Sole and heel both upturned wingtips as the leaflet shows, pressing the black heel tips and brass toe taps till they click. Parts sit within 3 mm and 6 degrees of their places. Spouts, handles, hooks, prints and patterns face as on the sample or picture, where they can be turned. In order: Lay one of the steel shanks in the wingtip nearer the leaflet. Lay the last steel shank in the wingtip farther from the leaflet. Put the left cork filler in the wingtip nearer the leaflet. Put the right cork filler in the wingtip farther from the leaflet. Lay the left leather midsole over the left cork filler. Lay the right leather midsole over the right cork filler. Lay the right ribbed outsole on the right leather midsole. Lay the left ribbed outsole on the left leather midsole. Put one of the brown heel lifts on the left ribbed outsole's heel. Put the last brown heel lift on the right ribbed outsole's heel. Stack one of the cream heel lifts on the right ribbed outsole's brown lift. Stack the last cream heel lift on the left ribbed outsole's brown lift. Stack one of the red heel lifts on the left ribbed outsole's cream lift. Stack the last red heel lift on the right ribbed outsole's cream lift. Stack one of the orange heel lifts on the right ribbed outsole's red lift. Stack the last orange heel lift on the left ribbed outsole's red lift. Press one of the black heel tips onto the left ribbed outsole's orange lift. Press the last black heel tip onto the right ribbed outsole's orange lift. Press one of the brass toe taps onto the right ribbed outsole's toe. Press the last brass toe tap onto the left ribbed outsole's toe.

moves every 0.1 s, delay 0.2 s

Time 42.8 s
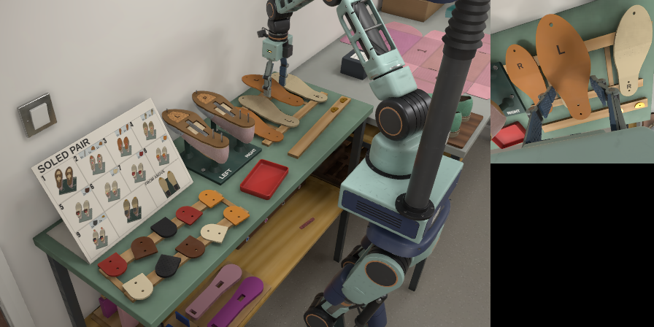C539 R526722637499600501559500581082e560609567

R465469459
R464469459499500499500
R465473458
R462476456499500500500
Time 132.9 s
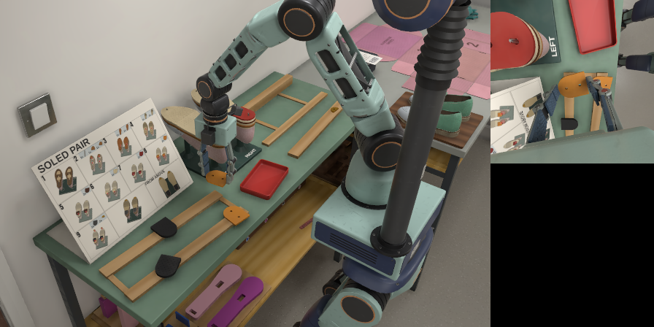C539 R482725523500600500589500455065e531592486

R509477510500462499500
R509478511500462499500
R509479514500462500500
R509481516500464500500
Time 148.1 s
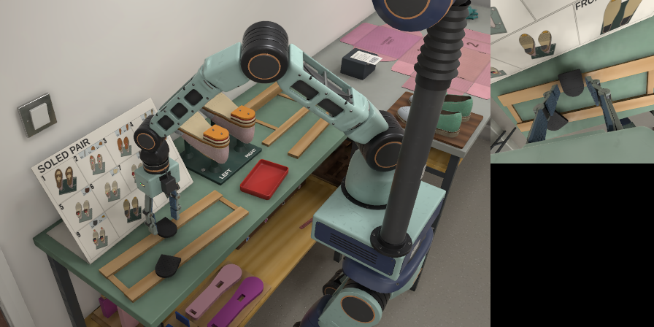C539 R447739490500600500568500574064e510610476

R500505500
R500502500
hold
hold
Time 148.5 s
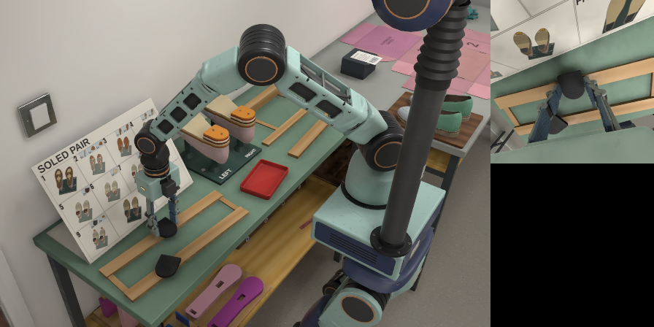C539 R447741490501600500568500574053e509612476

R500498500
R500493500
R501484503
R504475508
R511470519500500500490
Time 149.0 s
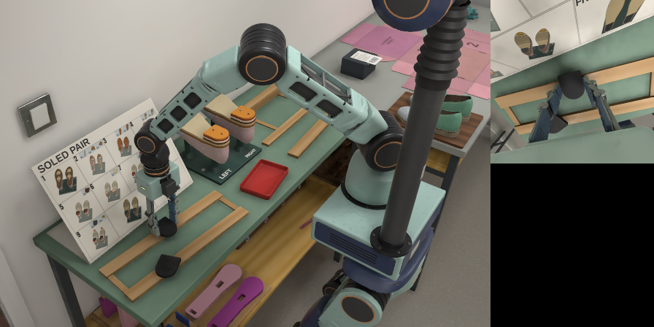C539 R447740490501600500568500574051e510611476

R517467532500499500500
R522466540500498500500
R525466545500497500500e525479516
R525466545500497500500
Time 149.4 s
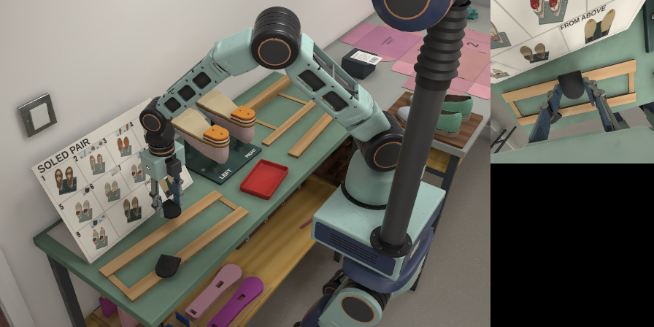C539 R451728498500600500567500574051e517603480

R525466545500497499500
R525467546501497499500
R525467547501497499500
R526471547
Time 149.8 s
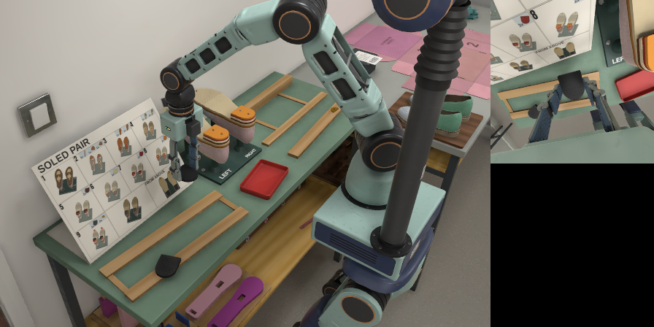C539 R462713518499600499564501577051e528594487

R527478548500498500500
R525488545500497500500
R522497540
R515505528
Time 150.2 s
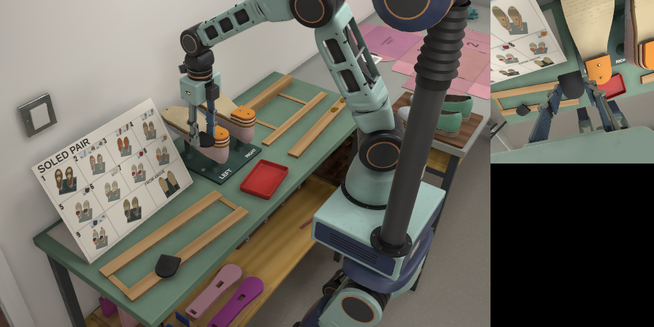C539 R473700539499600499561501579051e537589494

R508508515
R503507506
hold
hold
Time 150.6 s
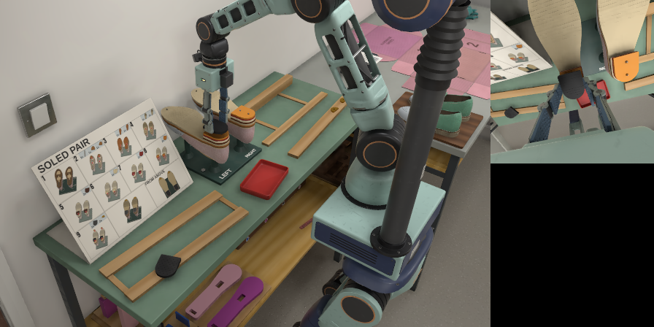C539 R480701551499600499560501580051e538590499

hold
R500502500
R499505500500500499500
R499507500
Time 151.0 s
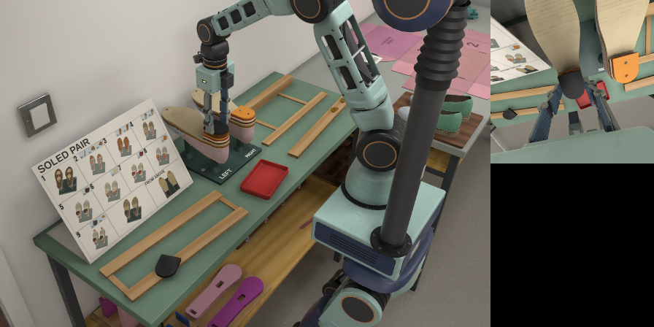C539 R481702552499600500560501580051e537590499

R499507500
R500506500
R501507500
R500511500
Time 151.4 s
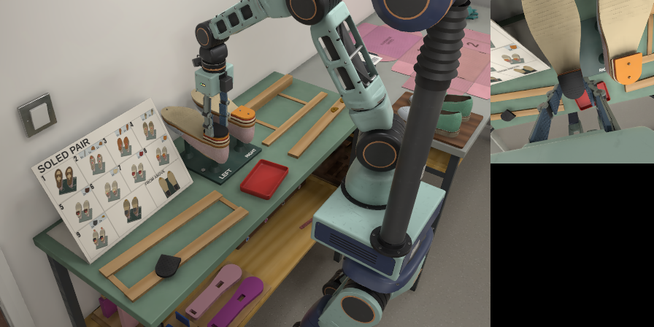C539 R480704552500600500560500580052e535591500

R501515500499500499500
R501518500
R501520500
R501521500
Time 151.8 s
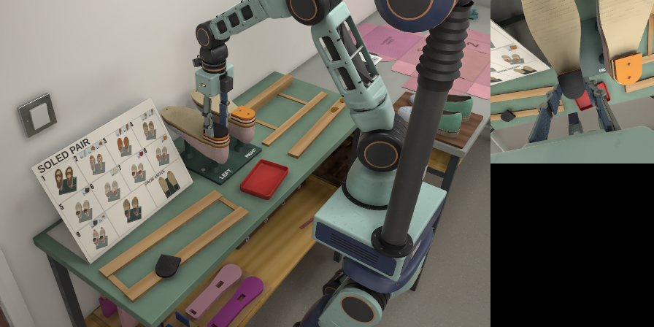C539 R480705552500600500560500580052e535591500

hold
R501520500499500498500
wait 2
R501518500
R501514500
R501509500500500499500
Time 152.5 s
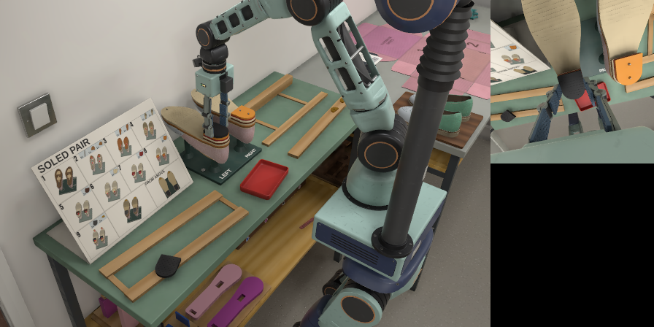C539 R480705552500600500560500580053e535592501

R501504500
R501501500500500500500
R500498500
hold
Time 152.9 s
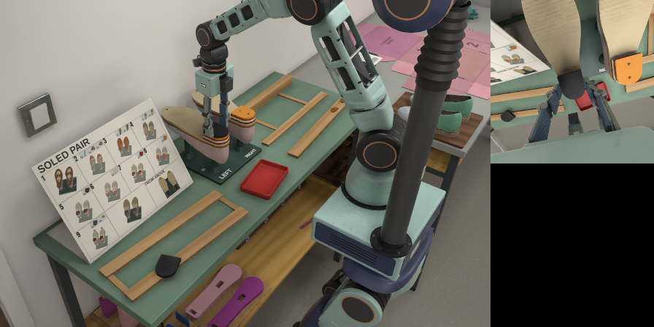C539 R480705552500600500560500580053e536591500

hold
R500500500
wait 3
R500500500500500500510
R500500500500500500509
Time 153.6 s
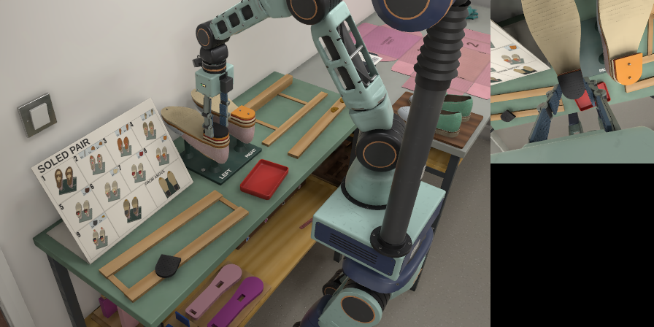C539 R480705552500600500560500580053e536591500

hold
hold
R500498499
R500492499
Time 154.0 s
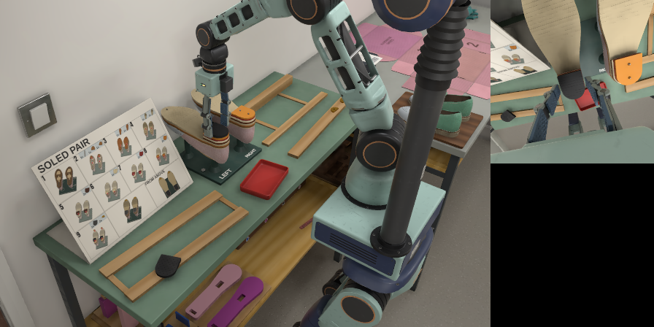C539 R480705552500600500560500580062e536591500

R499489494
R495490483500501500500
R491493470500504500500
R487498458500508500500
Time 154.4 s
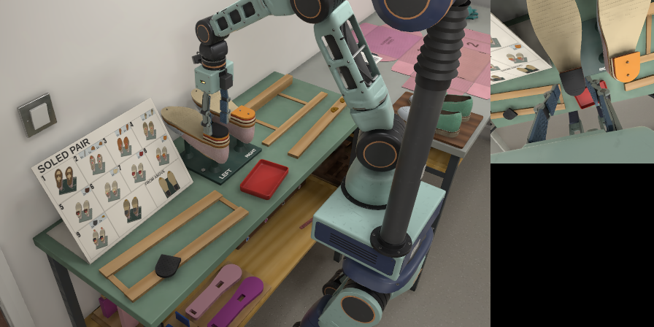C539 R480701550500600500560500580062e537590499

R485503450500513500500
R483509445500519500500
R482514443499523500500
R483519444499524500500
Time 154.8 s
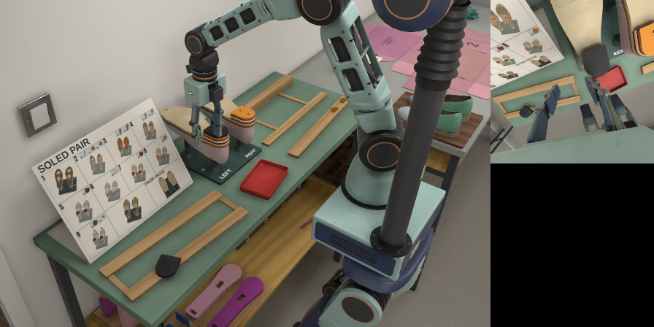C539 R474701531500600500572500570062e539588492

R484521446500524500500
R484523446499524500500
R484524446499524501500
R484524447499524501500
